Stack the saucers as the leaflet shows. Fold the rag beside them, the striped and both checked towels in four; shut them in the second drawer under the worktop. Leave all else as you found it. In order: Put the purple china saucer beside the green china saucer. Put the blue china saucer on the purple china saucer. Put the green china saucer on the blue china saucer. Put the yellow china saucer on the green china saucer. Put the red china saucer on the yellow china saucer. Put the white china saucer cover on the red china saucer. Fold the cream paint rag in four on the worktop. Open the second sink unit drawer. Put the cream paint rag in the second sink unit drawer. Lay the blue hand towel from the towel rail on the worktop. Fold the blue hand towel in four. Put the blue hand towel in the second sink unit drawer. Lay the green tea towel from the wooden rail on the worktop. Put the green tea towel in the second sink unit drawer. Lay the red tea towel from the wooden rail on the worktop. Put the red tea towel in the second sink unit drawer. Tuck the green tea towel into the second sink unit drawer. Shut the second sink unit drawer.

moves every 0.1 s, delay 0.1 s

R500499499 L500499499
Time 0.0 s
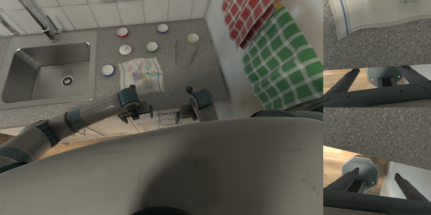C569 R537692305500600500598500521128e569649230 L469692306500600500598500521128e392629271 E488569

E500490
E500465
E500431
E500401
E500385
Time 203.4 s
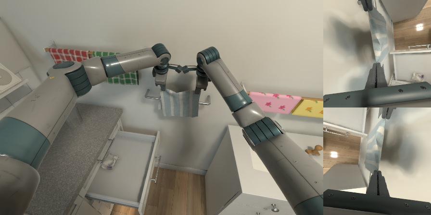C542 R549617413506590542515457589002e583593317 L502618420507591542485543411002e425557346 E510542

R499458487509500498500 L498458487509500499500
R498458486509500498500 L498457486510500498500
R498459486510500499500 L498459486510500498500e485483497
R498461485510500499500 L498460485510500498500e487483497
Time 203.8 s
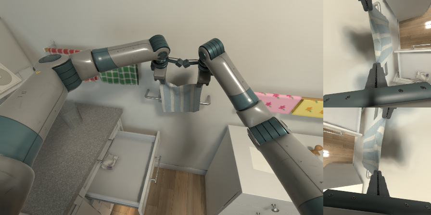C542 R548604409509585552513447584002e586592316 L502604417508585552486552416002e418552345 E510542

R498464484510500499500 L498463484510500499500e486484496
R497472478509500498500 L497472478509500499500
R496480473508500498500 L496480473508500499500
R495490466506500499500 L495490466507500499500
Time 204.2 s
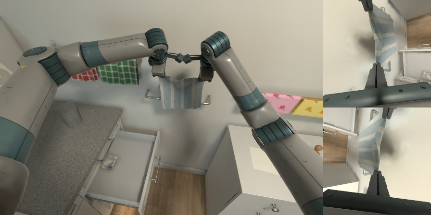C542 R547592404510579561513438578002e589592315 L501592411510579561487562422002e413547344 E510542

R495497463506500499500 L495496462506500499500
R495500463505500499500 L495499463505500499500
R495501466504500499500 L496501466504500499500
R496501472503500499500 L496501472503499500500
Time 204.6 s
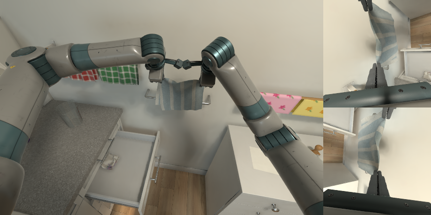C542 R546591392511574567512432573002e592598312 L499591400511574566488567427002e408548342 E510542

R497501478502500500500e506506494 L497501478503500500500
R498501486502500500500e506502496 L498500486
L500500493501500500500
hold
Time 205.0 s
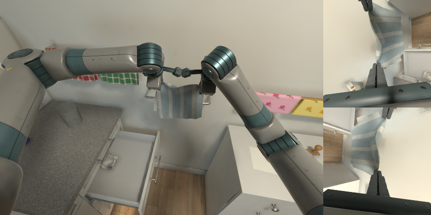C542 R545592386511572569512430571002e594600311 L498592394511572569488570429002e406549342 E510542

hold
L500499498
hold
hold
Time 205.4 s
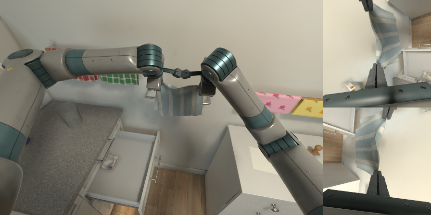C542 R545592386511572569512430571002e594600310 L498592393511572569489569429002e406549342 E510542

hold
hold
hold
hold
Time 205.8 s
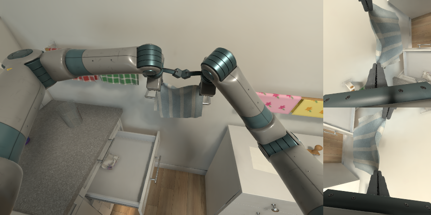C542 R545592386511572569512430571002e594600310 L498592393511572569489570429002e406549342 E510542

hold
hold
hold
hold
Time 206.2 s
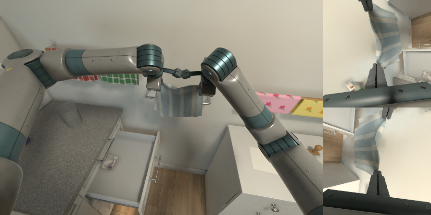C542 R545592386511572569512430571002e594600310 L498592393511572569489570429002e406549342 E510542

hold
B501499505
B504498517
B507496531
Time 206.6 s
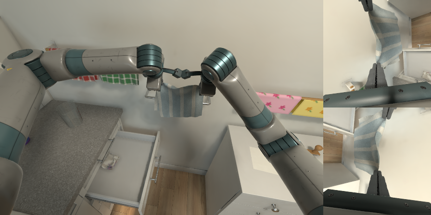C542 R545592386511572569512430571002e593600312 L498592393511572569489570429002e405549342 E510542

B510495544
B512494555
B515493564
B516492570
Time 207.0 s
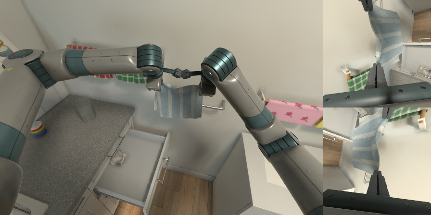C542 R545592386511572569512430571002e592600314 L498592394511572569488569429002e403549340 E510542

B517492574
B517492575
B516492572
B515493567
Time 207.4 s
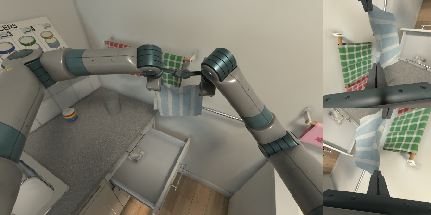C542 R545592386511572569512430571002e592600313 L498592393511572569488570429002e403549340 E510542

B513494560
B511495550
B508496537
L501498498 B505497524
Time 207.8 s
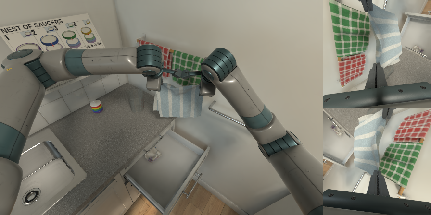C542 R545592385511572569512430571002e593600311 L498592393511572569489570429002e405549341 E510542

B503498511
B504496511
B510490524
B517483542
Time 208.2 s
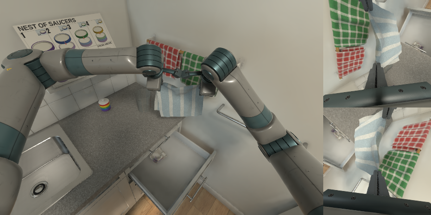C542 R545592386511571569512430571002e594600313 L498592393511572569489570429002e406549342 E510542

B523479555
B527476563
B528475566
B527476563
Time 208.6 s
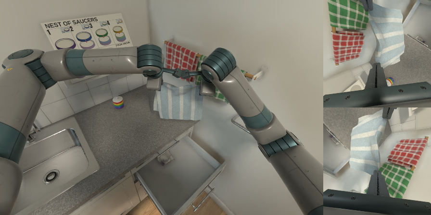C542 R545592386511572569512430571002e593600314 L498592394511572569488569429002e405549341 E510542

B523479556
B517483544
B510490527
B504496510
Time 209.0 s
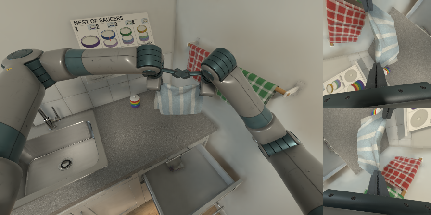C542 R545592385511572569512430571002e593600310 L498592393511572569488569429002e405549341 E510542

hold
hold
hold
hold
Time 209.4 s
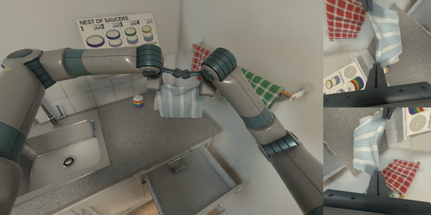C542 R545592386511572569512430571002e594600311 L498591393511572569489570429002e406549342 E510542

R501500500 L501500500
hold
hold
hold
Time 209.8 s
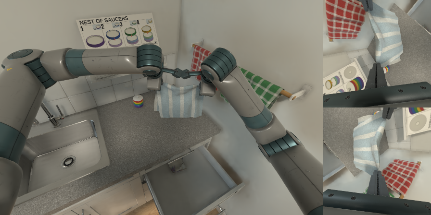C542 R545592386511572569512430571002e594600310 L498592393511572569488569429002e406549342 E510542

hold
R494503503500498500500 L494502500500498500500
R487507509500496500500 L487507502500496500500
R478513515500493500500 L478513504500494500500
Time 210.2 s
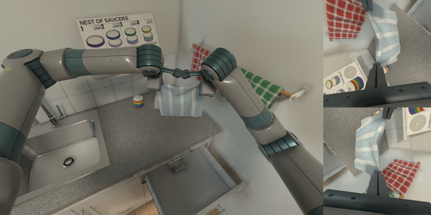C542 R544592386510572569511430571002e593600311 L497592394510572569489570429002e405549342 E510542

R471516520500492500500 L471516506500492500500
R467518522501490500500 L468517506500491500500
R466518522501490500500 L467518506500490500500
R466518522501490500500 L467519506500490500500
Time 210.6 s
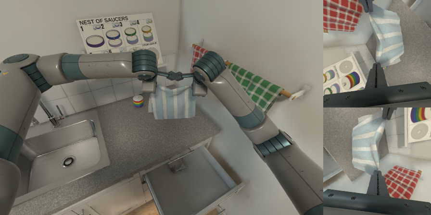C542 R535598393504572569504431572002e589601311 L488598396504572569496569428002e400553340 E510542

R467519522500490500500 L468519506500490500500
R467519522500490500500 L467518506500490500500
R467519523500489501500 L467518506500490500500
R467519523501490501500 L467518506500490500500e486509493
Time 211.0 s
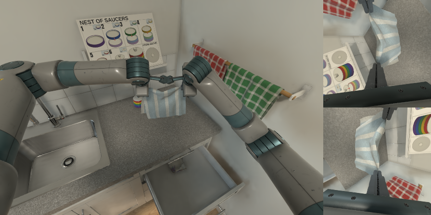C542 R523604401497572569496431572002e583602313 L477604398497572569504569428002e395557337 E510542

R467519522501490500500 L468518506500491500500e487508493
R468519521501490500500 L468519505500491500500e488509493
R468520521501490500500 L469520505500490500500e490510494
R469522521501489500500 L471522504501490500500
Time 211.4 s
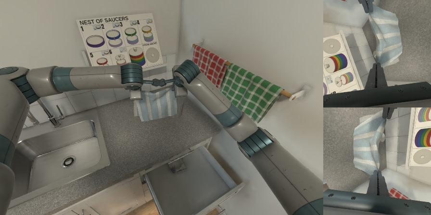C542 R512611409489572568488431571002e577602314 L466611401489572568512569429002e390560335 E510542

R471524520500489500500 L473525503500489501500
R472526519500489501500 L475527502500489501500
R473527518501489501500 L476528502500489500500
R472528518501489501500 L477529501500489500500
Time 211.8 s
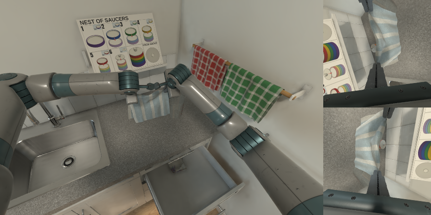C542 R502620416481573566479431570002e571602315 L457619402481572566520569431002e389565333 E510542

R473528517501489500500 L477528501501489500500
R474526516501490500500 L479527500500490500500
R478523514501491500500 L482524501501491500500
R482518511501492500500 L485519500500492500500
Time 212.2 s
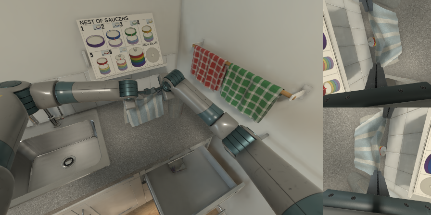C542 R493630422473572564471431566002e564601316 L449629403473572564528569434002e388570332 E510542

R487513508501494500500 L489514500500494500500
R492507504 L494508499
hold
hold
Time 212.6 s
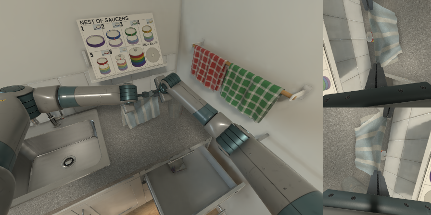C542 R488634425469572562467431564002e561601316 L446634404469572562533569435002e388572331 E510542

hold
hold
hold
hold
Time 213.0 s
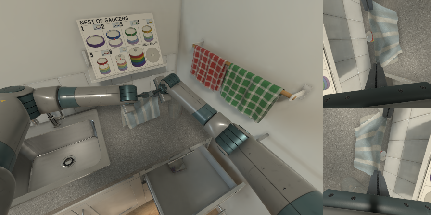C542 R488634425469572562467430564002e561601316 L446634404469572562533569436002e388572331 E510542

hold
hold
hold
hold
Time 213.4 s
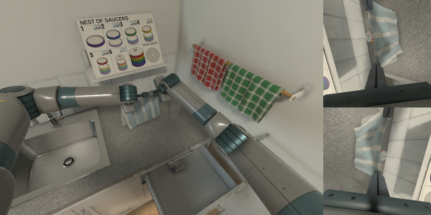C542 R488634425469572562467430564002e561601316 L446634404469572562533569435002e388572331 E510542

hold
hold
hold
hold
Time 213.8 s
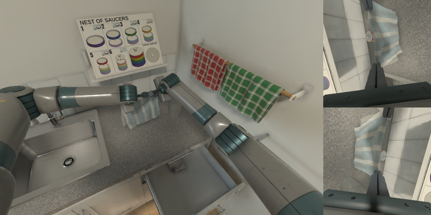C542 R488634425469572562467430564002e561601316 L446634404469572562533569435002e388572331 E510542

hold
hold
hold
hold
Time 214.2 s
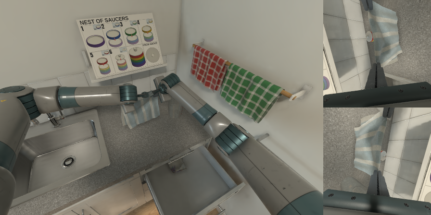C542 R488634425469572562467430564002e561601316 L446634404469572562533569435002e388572331 E510542

hold
hold
hold
hold
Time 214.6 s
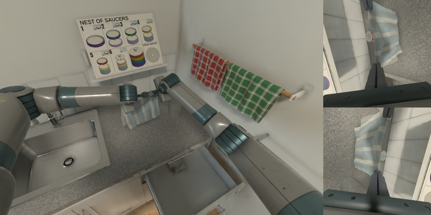C542 R488634425469572562467430564002e561601316 L446634404469572562533569435002e388572331 E510542

hold
R504503495 L504503495
R507508491499499501500 L507508491501499501500
R512514486 L511514486
R515518483 L515517482501498501500e513511505
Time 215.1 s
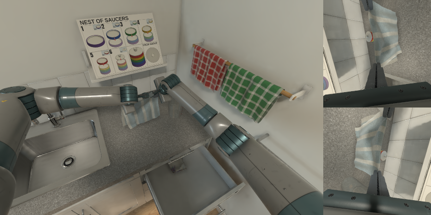C542 R490636424469572562467431564002e563603315 L447636402469572562533569436002e390574332 E510542

R516520481500499501500 L516519480
R516521480 L516519479
R516520479 L516520479
R516520479501499500500 L516521479
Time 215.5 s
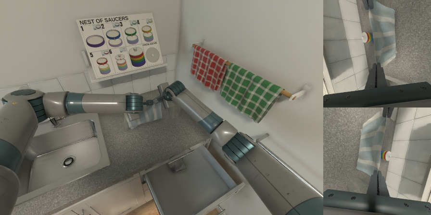C542 R494643418467572561467430564002e570610310 L451642396467571562533570437002e393578333 E510542

R516520479 L516520479501500500500
R516520479 L517520479
R516520479 L517520479501500501500
R515520478501500501500 L516520478
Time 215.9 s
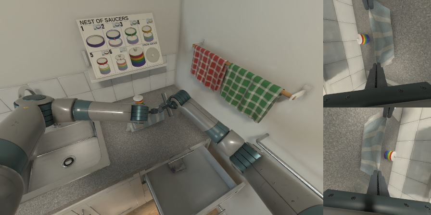C542 R500650412467571562467430563002e577617305 L457650390467571562533571437002e398584333 E510542

R515520477 L515520477
R514520476 L514519477
R514519476 L514519476
R513519476 L513519476501500500500e514515500
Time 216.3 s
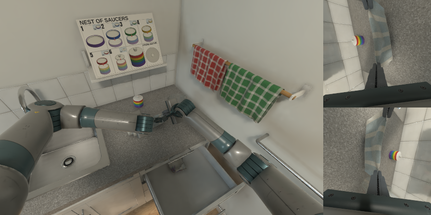C542 R504657405467571563468429563002e583623298 L461657383467571563533571438002e402590333 E510542

R513520476 L513520476
R512520476 L513520476
R512520476 L513520476
R512519476 L513520476
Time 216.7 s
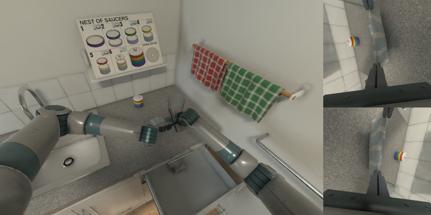C542 R508663398467571563468429563002e588628291 L465663375467570563533571438002e406596333 E510542

R513519476 L513519476
R513519476 L512519476
R513520477 L513519476
R512520476e510514476 L513520476
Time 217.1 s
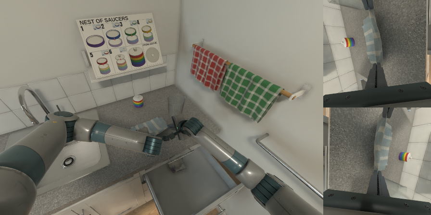C542 R512670390467571563468429563002e593633284 L469670368467570563533571438002e411602331 E510542

R512520476501500500500e510513476 L512520476501500501500
R512519476e511512476 L512520476
R513519476 L512520476
R512519477 L512519477
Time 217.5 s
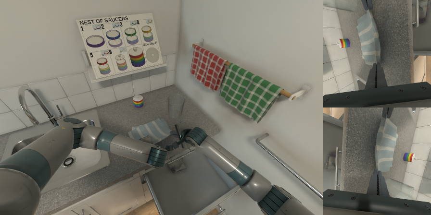C542 R516677383467570563468429562002e596637276 L473677361466569564532572439002e416609329 E510542

R511518478 L512518478
R510516480 L511516480
R508513484 L509513484
R506510488 L506510487
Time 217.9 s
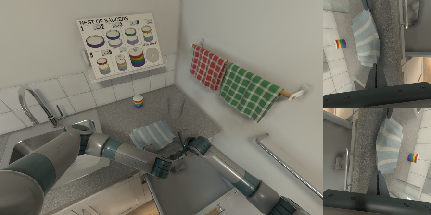C542 R520683376467570563468429562002e600640270 L477683354466569564532572439002e420615327 E510542

R504506492
hold
L500500498
hold
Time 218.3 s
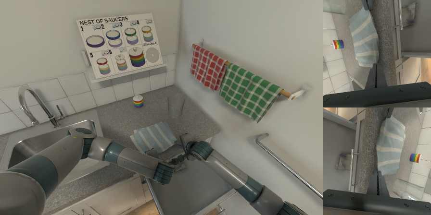C542 R521686374467570563468429562002e601640268 L478685352466569564532572439002e421616326 E510542

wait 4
R499499500 L499499499
hold
hold
R499499499
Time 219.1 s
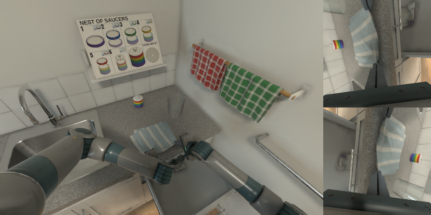C542 R521686374467570563468429562002e601640268 L478685351466569564532572438002e421616326 E510542

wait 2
R500498499501500500510 L500498500500500500510
R500497499501500500514 L500497500500500500514
R500496499
L499497499
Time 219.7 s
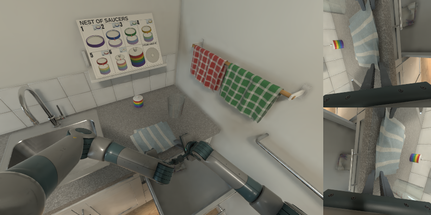C542 R521685374467570563468428562016e601640268 L478685352466569564532572438016e421616326 E510542

R500497499 L499497499
hold
hold
hold
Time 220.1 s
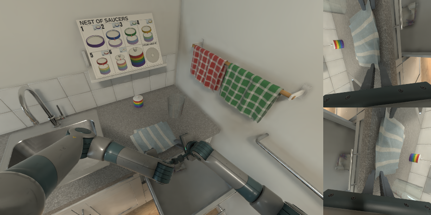C542 R521685374467570564468428562016e601640268 L478684352466569564532572438016e421616326 E510542

R501493496 L502493495e504496503
R502488494499500500500 L504486493
R500481495497500499500 L503479497498500498500
R497478500496500498500 L498475504496500497500
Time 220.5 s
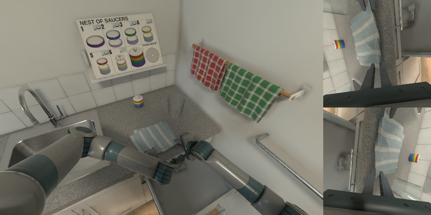C542 R521682373467570563468429563016e602639268 L479681350467570563532572438016e421614327 E510542

R491476510494500497500 L492475516493500496500
R486477518493500496500 L487476526492500496500
R482479525492500496500 L483480534492500496500
R481483527492500496500 L482486537492500496500
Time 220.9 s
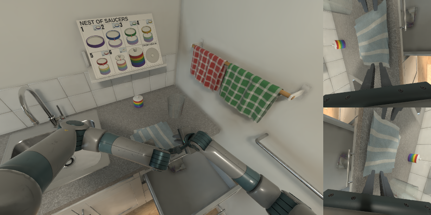C542 R518675378470576558465435567016e598635279 L476674358470576557535565432016e413607330 E510542

R480489529493499496500 L481492538493500496500e473475505
R479494530494500497500 L481497540495500496500e476477504
R479499532495500497500 L480501541496500497500
R478501533495500497500 L480503542496500497500
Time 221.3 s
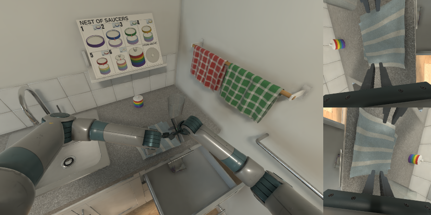C542 R511672388472581551463442572016e588628292 L469672371473581552538558428016e405599331 E510542

R478503533495500497500 L480504542495500497500
R478503533495500497500 L480503542496500497500
R479504533496500498500 L480503542496500497500
R479503533496500498500 L480503541496500497500
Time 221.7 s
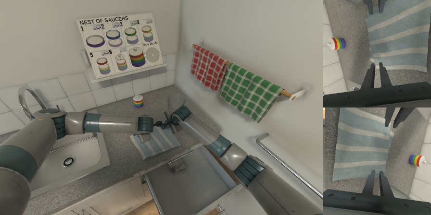C542 R504674399475585546461448575016e574621302 L463674385475585547540553425016e401595331 E510542

R481503531496500498500 L482503539496500498500
R483502527496500498500 L484502534497500498500
R487502522497501498500 L488501527497501498500
R490501516 L491500521e502494503
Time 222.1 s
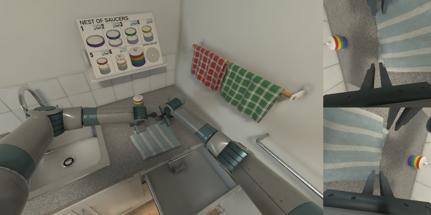C542 R497676409477588542459452578016e561612309 L457676397477588543541548423016e400592331 E510542

L495500512e503496503
R498499503500500499500 L498499505
L500499500500500500500
R501498499
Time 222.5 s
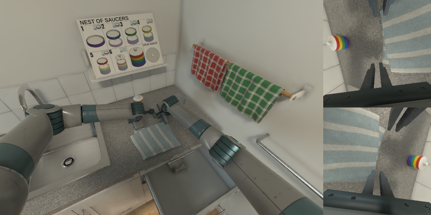C542 R496676412478588541459453578016e556609311 L456676401478588542541547422016e400591332 E510542

hold
hold
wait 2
R502498497 L502498498
hold
